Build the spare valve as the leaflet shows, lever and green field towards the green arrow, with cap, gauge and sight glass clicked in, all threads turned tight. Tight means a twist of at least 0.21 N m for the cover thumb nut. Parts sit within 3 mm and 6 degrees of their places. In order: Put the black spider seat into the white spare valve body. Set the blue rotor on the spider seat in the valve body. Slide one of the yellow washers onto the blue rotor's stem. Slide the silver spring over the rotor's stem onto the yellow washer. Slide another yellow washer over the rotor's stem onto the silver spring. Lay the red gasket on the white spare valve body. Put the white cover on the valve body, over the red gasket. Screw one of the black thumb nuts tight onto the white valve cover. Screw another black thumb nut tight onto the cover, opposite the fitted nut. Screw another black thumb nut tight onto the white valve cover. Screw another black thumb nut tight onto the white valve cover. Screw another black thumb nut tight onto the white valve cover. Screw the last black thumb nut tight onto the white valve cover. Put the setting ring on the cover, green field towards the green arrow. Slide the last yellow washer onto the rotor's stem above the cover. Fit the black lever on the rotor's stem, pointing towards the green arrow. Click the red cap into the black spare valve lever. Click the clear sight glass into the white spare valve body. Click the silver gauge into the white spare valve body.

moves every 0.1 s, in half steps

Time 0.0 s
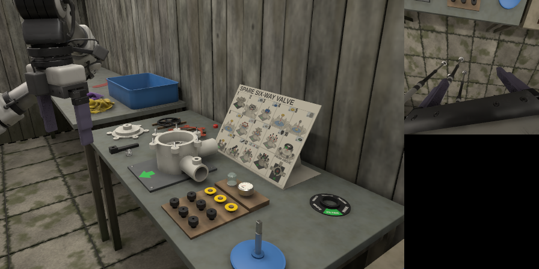C521 R438550385500600500580500440110e417525466

hold
R500494500
R500482500e500482500
R500464500e500464500
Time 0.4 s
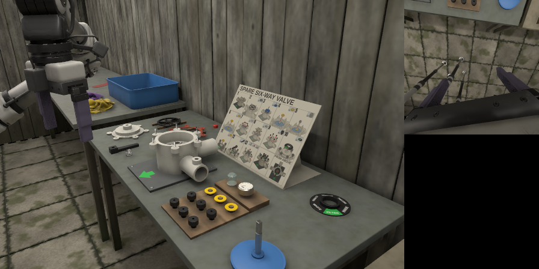C521 R438548386500600500580500440110e417524466

R500450500e500452500
R500446500e499450498
R500448500e499450498
R500452500e500452500
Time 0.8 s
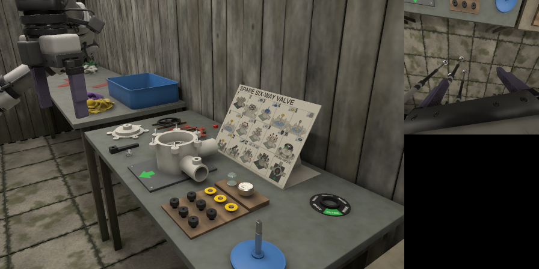C521 R438536386500600500580500440110e416514466

R500456500e500454500
R500466500e501460504
Re501476504
hold
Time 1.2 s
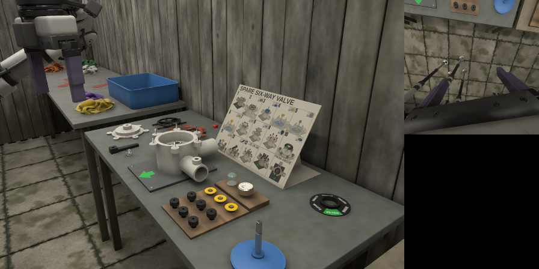C521 R438531385500600500580500440110e417506466

hold
hold
hold
hold
B505501498
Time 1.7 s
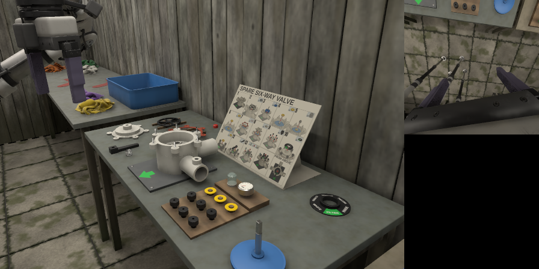C521 R438531385500600500580500440110e417506466

B514503494
B527506490
B538509485
B549511481
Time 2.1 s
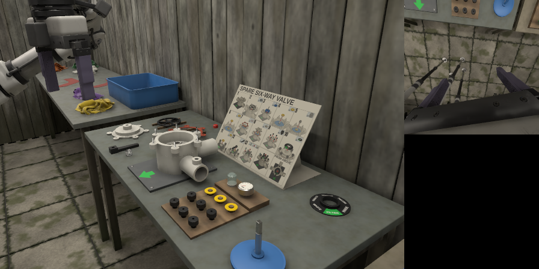C521 R442531391500600500579500438110e423506472

B556513478
B562514476
B566514474
B569515473
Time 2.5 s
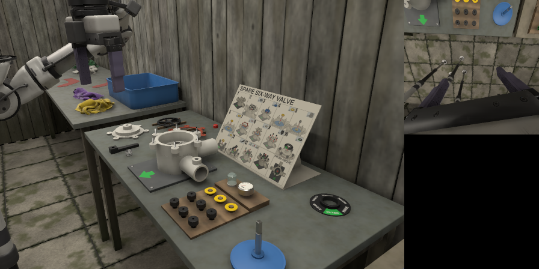C521 R453531405500600500574500433110e439506487

B569515473
B566514474
B561513476
B554512479
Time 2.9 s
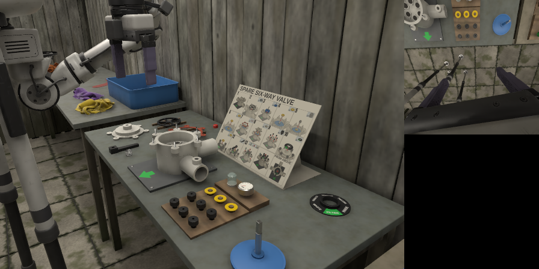C521 R466531419500600500569500428110e458506502

B545510482
B536508486
B525506490
B513503495
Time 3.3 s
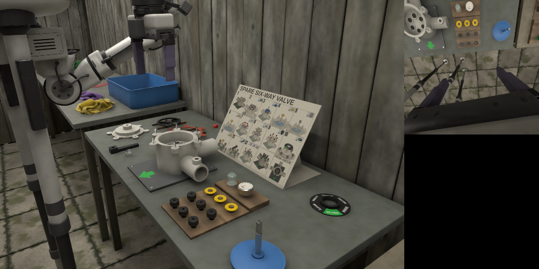C521 R475531427500600500566500425110e470506510

hold
hold
hold
hold
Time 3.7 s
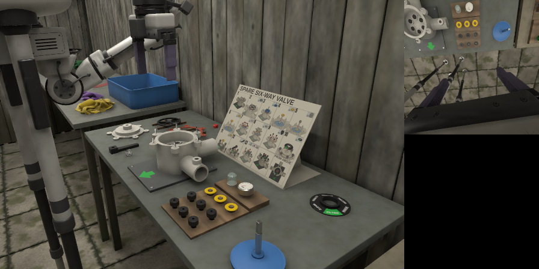C521 R475531427500600500566500425110e471506510

hold
hold
R500502506500498500460
R496518543500492500460
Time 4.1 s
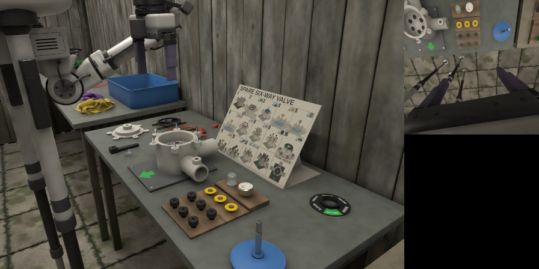C521 R475531427500600500566500425110e471506511

R491534582500486500460
R490542605500480500500
R489542608500480500500
R488542606501480502462e449522609
